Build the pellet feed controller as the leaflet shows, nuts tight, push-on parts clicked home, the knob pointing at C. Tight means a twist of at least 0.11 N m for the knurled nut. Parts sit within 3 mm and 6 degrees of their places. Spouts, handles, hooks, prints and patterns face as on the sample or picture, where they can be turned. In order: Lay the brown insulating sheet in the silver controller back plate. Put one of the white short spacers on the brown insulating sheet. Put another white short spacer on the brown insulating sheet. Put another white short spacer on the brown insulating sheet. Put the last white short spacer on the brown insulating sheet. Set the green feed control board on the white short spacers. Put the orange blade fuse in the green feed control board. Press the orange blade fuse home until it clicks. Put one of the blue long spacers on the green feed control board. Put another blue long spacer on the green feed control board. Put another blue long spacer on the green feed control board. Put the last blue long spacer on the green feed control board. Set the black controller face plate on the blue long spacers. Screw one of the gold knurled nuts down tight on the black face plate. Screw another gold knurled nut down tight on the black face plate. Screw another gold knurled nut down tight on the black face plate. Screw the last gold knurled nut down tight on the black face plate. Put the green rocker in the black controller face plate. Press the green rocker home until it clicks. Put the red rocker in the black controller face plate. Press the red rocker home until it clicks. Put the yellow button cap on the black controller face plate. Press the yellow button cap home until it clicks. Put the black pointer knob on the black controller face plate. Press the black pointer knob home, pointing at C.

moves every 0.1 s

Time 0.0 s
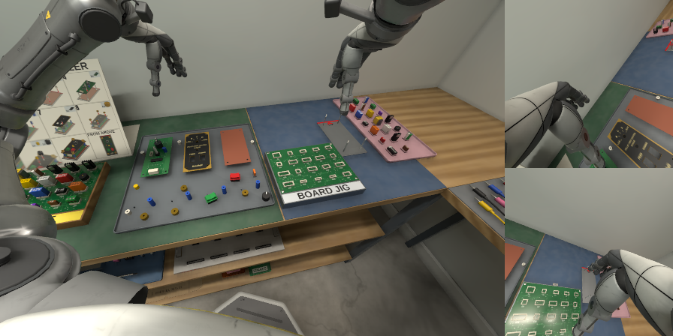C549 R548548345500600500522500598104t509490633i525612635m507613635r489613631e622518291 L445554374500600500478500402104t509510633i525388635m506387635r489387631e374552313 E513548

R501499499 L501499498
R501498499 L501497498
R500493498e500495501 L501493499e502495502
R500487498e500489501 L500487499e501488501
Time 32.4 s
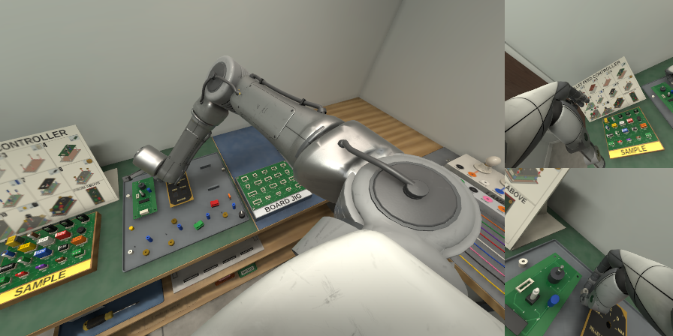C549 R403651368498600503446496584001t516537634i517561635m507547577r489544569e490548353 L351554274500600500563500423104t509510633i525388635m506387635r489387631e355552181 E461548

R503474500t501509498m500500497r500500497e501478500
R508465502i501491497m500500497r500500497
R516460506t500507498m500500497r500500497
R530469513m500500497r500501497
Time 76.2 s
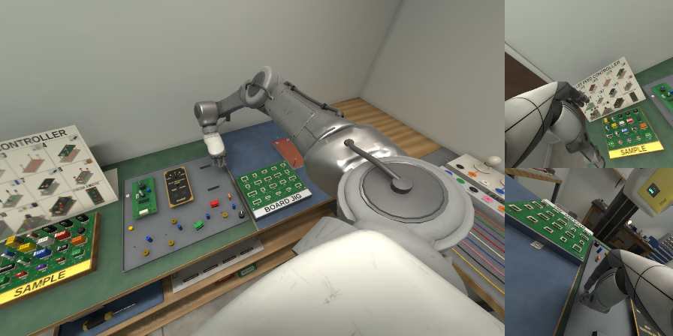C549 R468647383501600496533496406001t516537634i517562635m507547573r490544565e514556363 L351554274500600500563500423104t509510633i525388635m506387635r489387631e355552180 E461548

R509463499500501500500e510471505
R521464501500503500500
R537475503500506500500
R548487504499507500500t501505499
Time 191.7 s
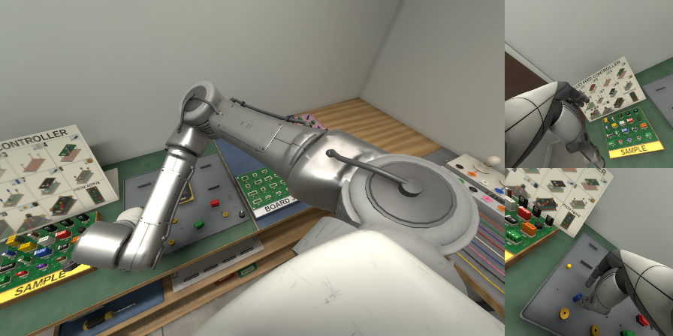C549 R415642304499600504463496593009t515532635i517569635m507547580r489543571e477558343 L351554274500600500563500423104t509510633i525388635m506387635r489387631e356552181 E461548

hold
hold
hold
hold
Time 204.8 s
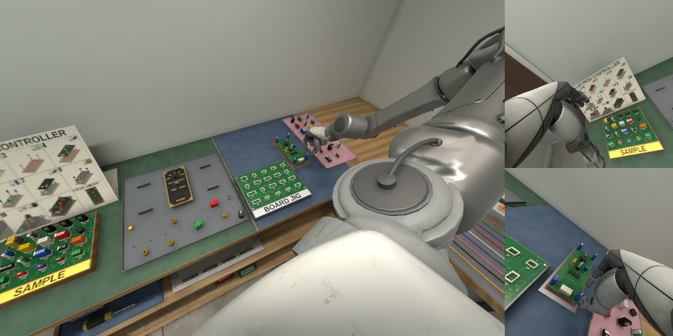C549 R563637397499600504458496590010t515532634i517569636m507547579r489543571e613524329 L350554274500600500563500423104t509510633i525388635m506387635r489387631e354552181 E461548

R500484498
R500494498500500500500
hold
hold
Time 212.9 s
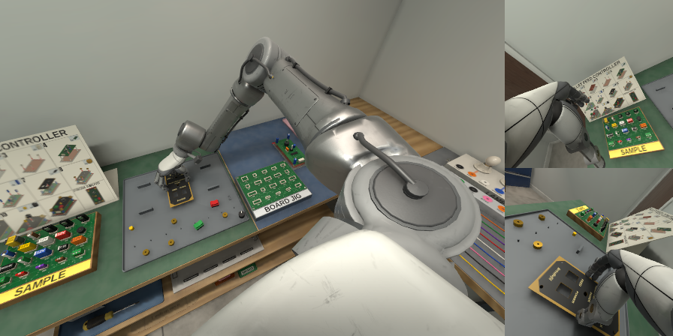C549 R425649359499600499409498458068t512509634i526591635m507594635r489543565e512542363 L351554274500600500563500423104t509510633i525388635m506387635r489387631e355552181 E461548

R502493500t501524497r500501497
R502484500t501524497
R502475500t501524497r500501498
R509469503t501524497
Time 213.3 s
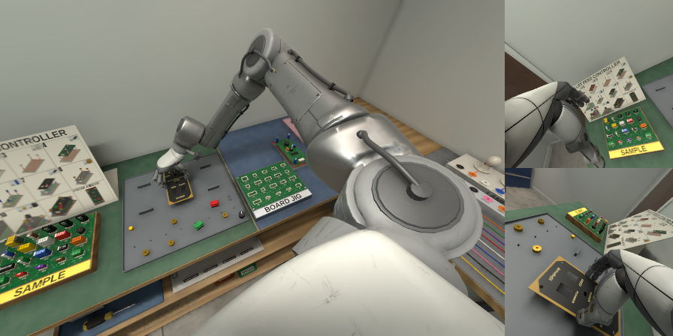C549 R425644359499600499409499458067t512509634i526591635m507594635r489545562e513537363 L351554274500600500563500423104t509510633i525388635m506387635r489387631e355552180 E461548

R522466508t501524497r500501499
R535474514t501524497r499502499
R544487518500500500500t501524497
R549496520t501524497
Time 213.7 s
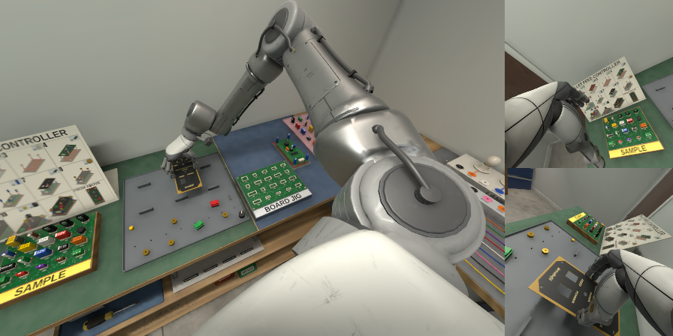C549 R438634364498600500409498458067t512509634i526591635m507594635r489547560e525527364 L351554274500600500563500423104t509510633i525388635m506387635r489387631e355552181 E461548

R550499521t501524497
R549500520t501524497
R549500519t501524497e540505501
R550499519t501524497e546511500
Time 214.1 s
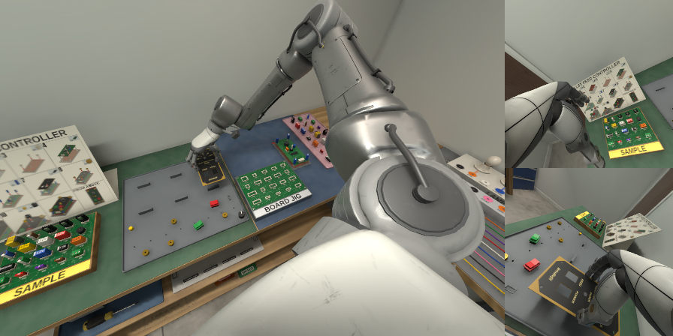C549 R458633373498600500409498458067t512509634i526591635m507594635r488547560e543527365 L351554274500600500563500423104t509510633i525388635m506387635r489387631e355552180 E461548

R550499520t501524497e544516499
R550499521t501524497e541511496
R549500521500500500500t501524497e537509494
R548499520t501524497e534509493
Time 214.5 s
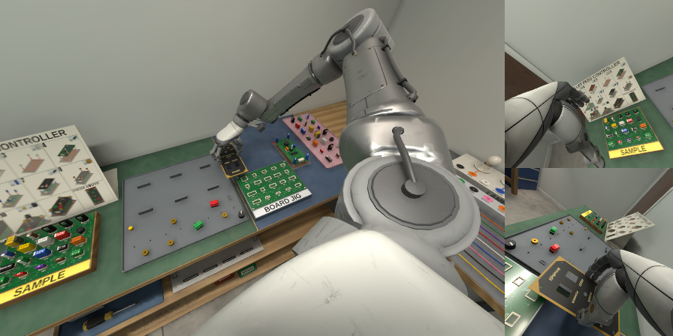C549 R479633382498600500409498458067t512509634i526591635m507594635r488547560e563531363 L351554274500600500563500423104t509510633i525388635m506387635r489387631e355552180 E461548

R548499519t501524497
R549499520t501524497
R548499520t501524497
R549499519t501524497
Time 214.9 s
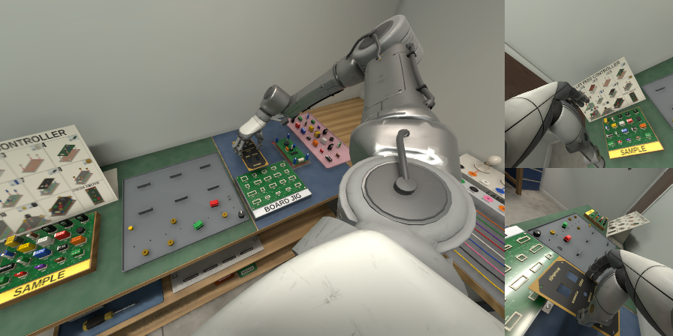C549 R500633391498600500409498458067t512509634i526591635m507594635r488547560e576533359 L351554274500600500563500423104t509510633i525388635m506387635r489387631e355552181 E461548

R549499519501500499500t501524497
R548499519t501524497
R548499519t501524497
R548499520t501524497
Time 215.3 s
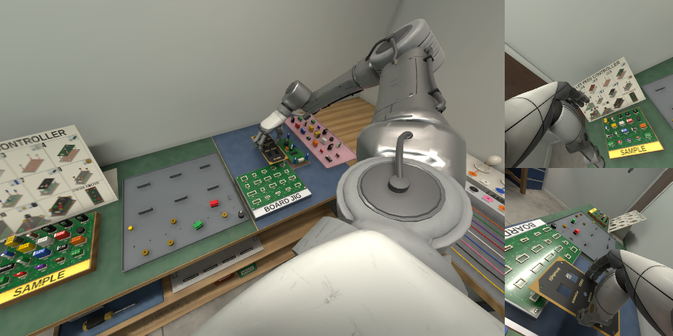C549 R521633400498600501409499458067t512509634i526591635m507594635r488547560e584534356 L351554274500600500563500423104t509510633i525388635m506387635r489387631e355552181 E461548

R548499520t501524497
R546499518t501524497
R543500516t501524497
R535503514t501524497
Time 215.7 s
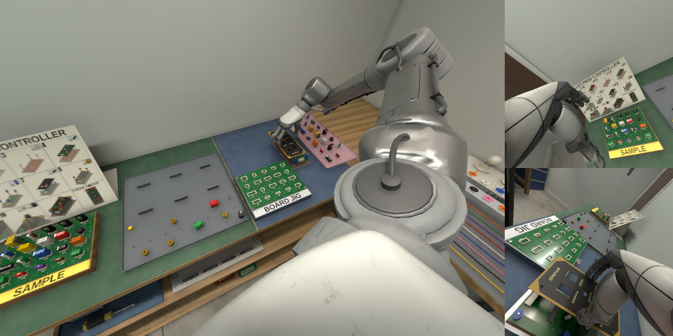C549 R541633408498600501409498458067t512509634i526591635m507594635r488547560e587537354 L351554274500600500563500423104t509510633i525388635m506387635r489387631e354552181 E461548

R524508509t501524497
R513508504t501524497
R505504501t501524497
Rt501524497
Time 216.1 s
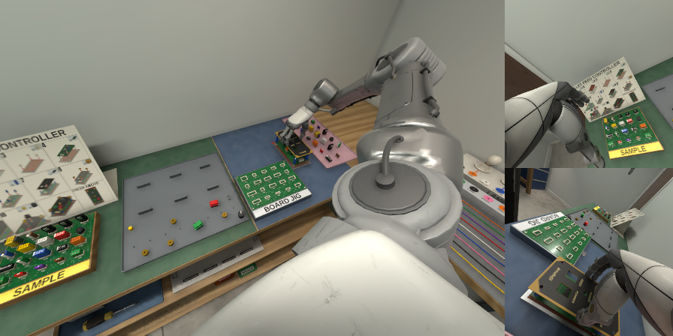C549 R548637411498600501409499458067t512509634i526591635m507594635r488547560e587541355 L351554274500600500563500423104t509510633i525388635m506387635r489387631e354552180 E461548

Rt501524497
Rt501524497
Rt501524497
Rt501524497
R499498498t501524497
R498498497t501524497
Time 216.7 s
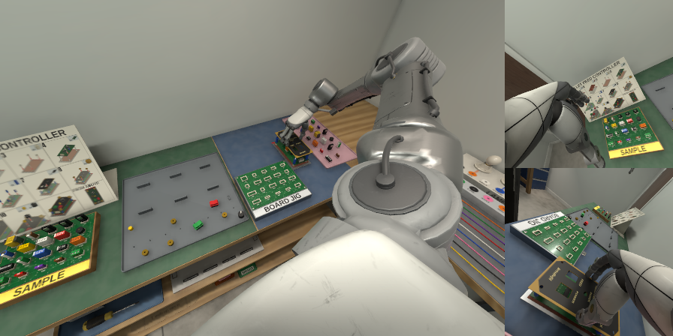C549 R548637411499600501409499458067t512509634i526591635m507594635r488547560e587541355 L351554274500600500563500423104t509510633i525388635m506387635r489387631e354552181 E461548

Rt501524497
Rt501524497
Rt501524497
R500499499t501524497
R500502499t501524497
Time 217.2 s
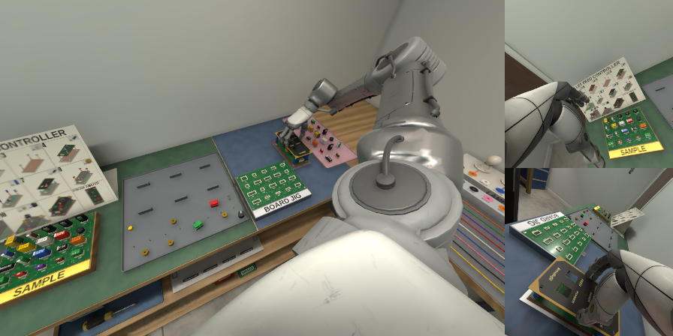C549 R548637411499600501409499458067t512509634i526591635m507594635r488547560e587541355 L351554274500600500563500423104t509510633i525388635m506387635r489387631e354552181 E461548

R500505499499500500500t501524497
R500505499t501524497
R500504498t501524497
R499502499t501524497
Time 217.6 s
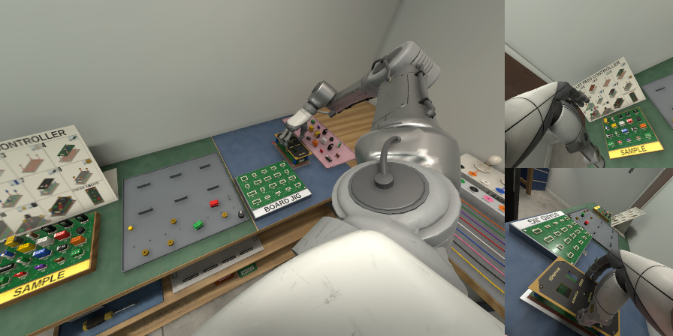C549 R548639411499600500409499458067t512509634i526591635m507594635r488547560e586543355 L351554274500600500563500423104t509510633i525388635m506387635r489387631e354552181 E461548

Rt501524497
R499499498t501524497
R499499497t501524497
R500499497t501524497
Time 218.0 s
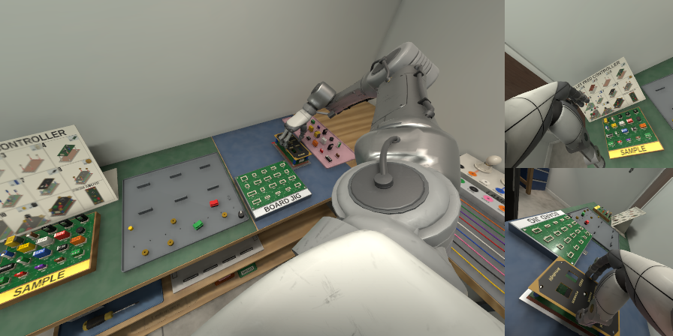C549 R547640411499600500409499458067t512509634i526591635m507594635r488547560e586543356 L351554274500600500563500423104t509510633i525388635m506387635r489387631e354552181 E461548

R501499498t501524497
R501499499t501524497
R501499500t501524497
R500500499t501524497
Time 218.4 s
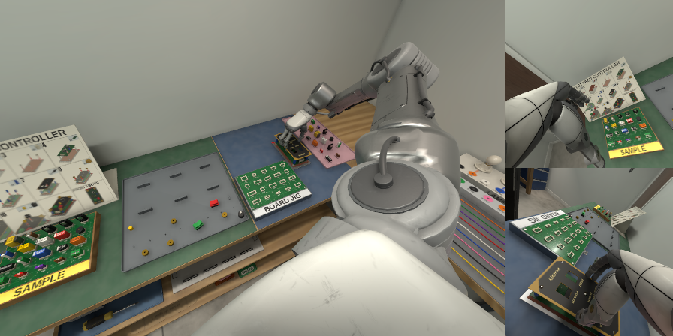C549 R548640411499600500409499458067t512509634i526591635m507594635r488547560e586543356 L351554274500600500563500423104t509510633i525388635m506387635r489387631e354552181 E461548

Rt501524497
Rt501524497
R500499498t501524497
Rt501524497
Rt501524497
Rt501524497
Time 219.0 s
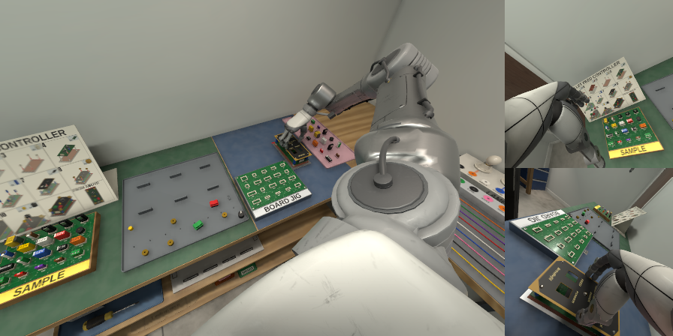C549 R548641411499600500409499458067t512509634i526591635m507594635r488547560e586543356 L351554274500600500563500423104t509510633i525388635m506387635r489387631e354552181 E461548

R500500499t501524497
R500502499t501524497
Rt501524497
Rt501524497
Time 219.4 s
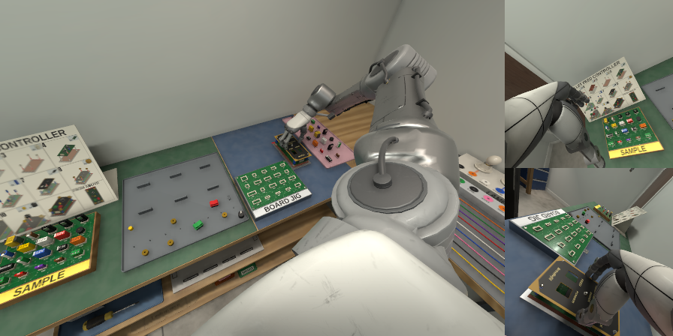C549 R548642411499600500409499458067t512509634i526591635m507594635r488547560e585544356 L351554274500600500563500423104t509510633i525388635m506387635r489387631e354552181 E461548

Rt501524497
Rt501524497
R500499498t501523498m499489498
Rt501516499i499493500m499493499r501499502
Rt500503501i500502501m499500500r501499505
Rt499495500i500508500m500505500r501496508
Rt499493500i500509500m500506500r500499506
Rt499491499i500509499r500499506
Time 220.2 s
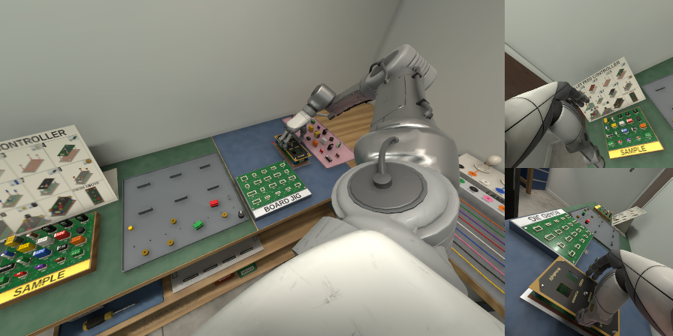C549 R548642411499600500409499458075t511506634i526598636m507598635r490544567e585544356 L351554274500600500563500423104t509510633i525388635m506387635r489387631e354552181 E461548

Rt499493499i500503500m500502500r500500504
Ri500499500r500499503
R500498499t500501500
R500493499i500499500
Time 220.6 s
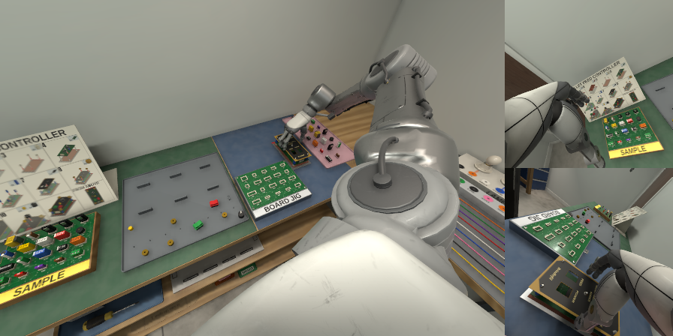C549 R548642411499600500409499458083t510500633i525600636m507600635r489544571e585544356 L351554274500600500563500423104t509510633i525388635m506387635r489387631e354552181 E461548

R500487498
R500480498
R500477498
R499484498
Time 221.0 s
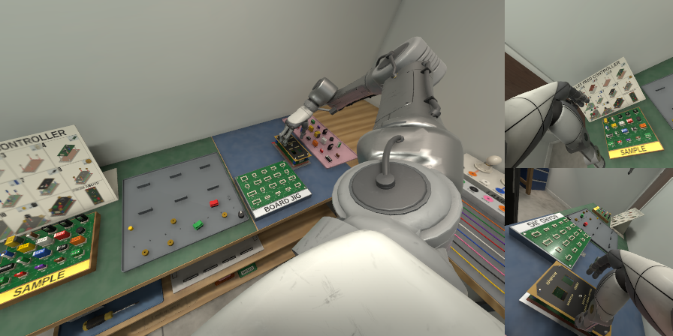C549 R548635411499600500409499458081t511502634i525600636m507600635r489543571e587540354 L351554274500600500563500423104t509510633i525388635m506387635r489387631e354552181 E461548

R500494499
hold
hold
hold
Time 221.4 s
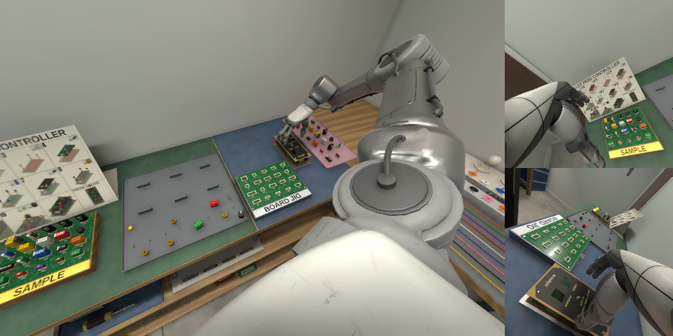C549 R548634411499600500409499458081t511502634i525600636m507600635r489543571e588539354 L351554274500600500563500423104t509510633i525388635m506387635r489387631e354552181 E461548

R500498498t500499500i499502500m500494499
Rt499495500i496506500m499472490
Rt499491500i493510499m499455471
Rt498489500i492510499m500457453
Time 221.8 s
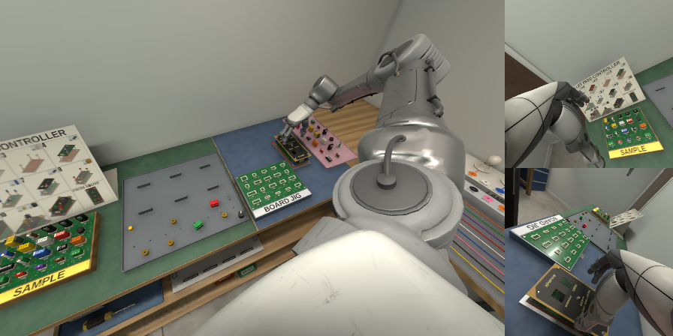C549 R548633411499600500409499458075t510497634i522606635m507572625r489543571e588539354 L351554274500600500563500423104t509510633i525388635m506387635r489387631e354552181 E461548

Ri496507499m499475457
Ri495504499
Rm501498490
hold
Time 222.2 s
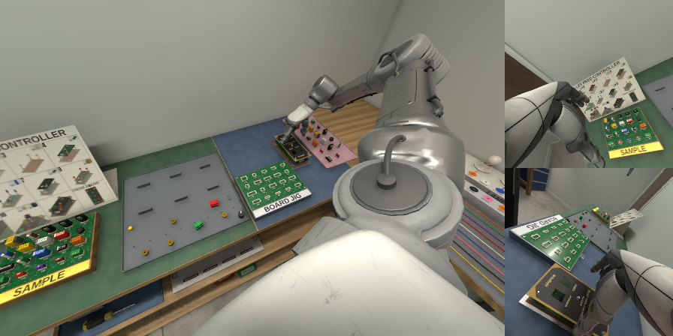C549 R548633411499600500409499458073t509490633i517612634m506547582r489543571e588539354 L351554274500600500563500423104t509510633i525388635m506387635r489387631e354552181 E461548

R499499497t501505501i499498500
R490499487500499500500t501508501i499495501
R480499476500498500500t502511501i500492501
R472499466500498500500t502511500i500491500
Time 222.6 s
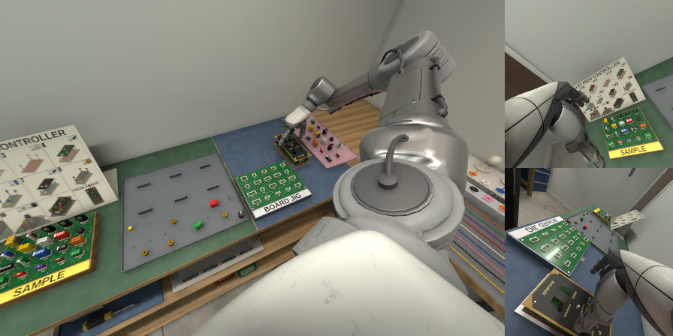C549 R543634406499600500410499457063t510498634i516607635m506547581r489543571e589537353 L351554274500600500563500423104t509510633i525388635m506387635r489387631e354552180 E461548

R467499461500497500500t502511498i500490500
R465499458500497500500t502511495i500490499e502489497
R464500458500497500500t503511492i500490496e499491499
R464500458500497500500t503510490i500489492e498493500
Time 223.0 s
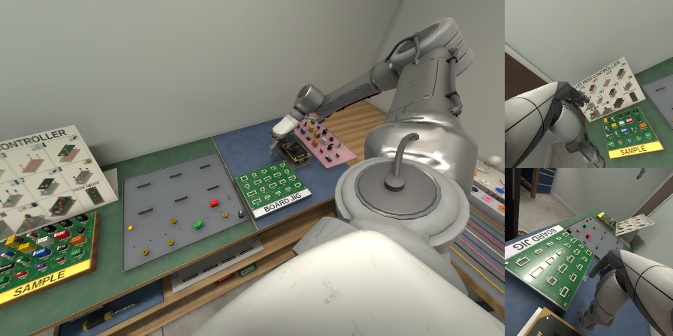C549 R529634389500600500412500453041t513512629i516593634m506547581r489543571e591532351 L351554274500600500563500423104t509510633i525388635m506387635r489387631e354552181 E461548

R465500458499497501500t502510493i500490490
R465500458499497501500t502509496i500490492
R465500458500497501500t502507499i501490496
R465500458500497500500i501490499
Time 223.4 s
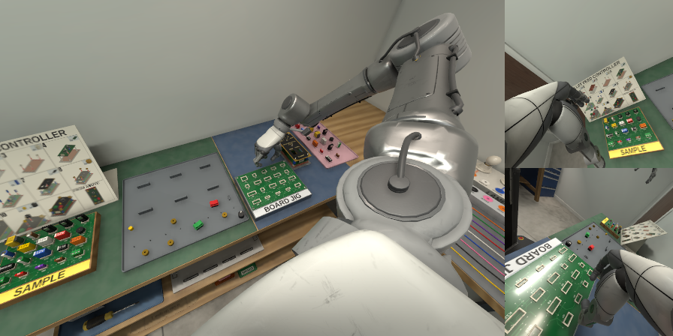C549 R513635372499600500414500449023t515524622i517580624m506547581r489543571e590531352 L351554274500600500563500423104t509510633i525388635m506387635r489387631e354552181 E461548

R465500458499497500500i501495500
R465500459500497501500t500502500i500496500
R465500459500497501500t500503500e474499513
R466500458500497500500t499497500i500496499m500500499e470498514
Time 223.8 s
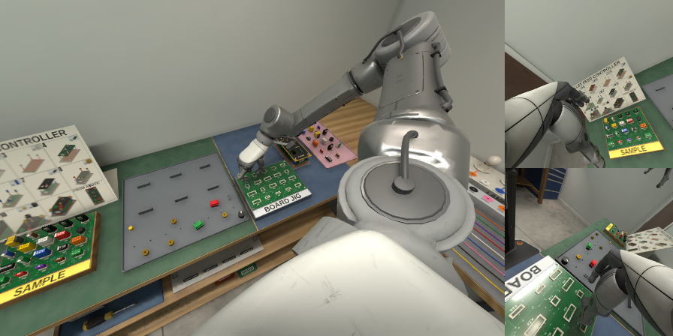C549 R498635354500600500416500446018t516526622i517574624m506547581r489543571e582530356 L351554274500600500563500423104t509510633i525388635m506387635r489387631e355552181 E461548

R465500458500497500500t500501499i501493498m500500498r500500498e465499515
R465501459499497500500t500503500i500499500m501500500r499500500
R466501459499497500500t500505499i500498499m501500500r500500499
R470507463500497501500t500500501i500503501m500500501r500500501
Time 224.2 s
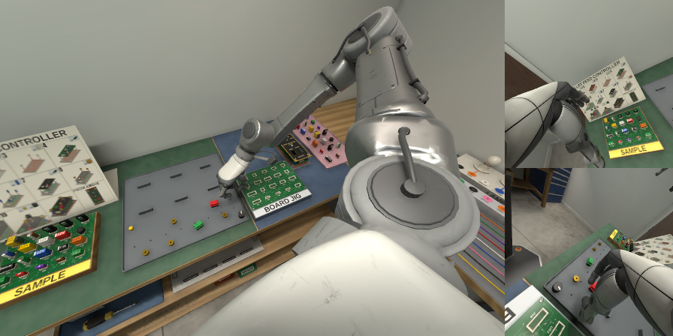C549 R483636337501600500419500442014t516528622i518571623m507547580r489543571e565530362 L351554274500600500563500423104t509510633i525388635m506387635r489387631e355552181 E461548

R474513469500497501500t500500501i500501500
R484518479t500500501i500502501
R493520489t500501500
R499513497
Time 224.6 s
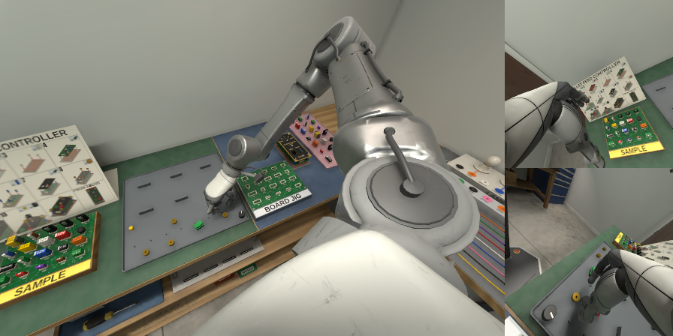C549 R475644327500600500420500440015t516529623i518572624m507547580r489543571e553535366 L351554274500600500563500423104t509510633i525388635m506387635r489387631e355552181 E461548

hold
hold
R501499499
hold
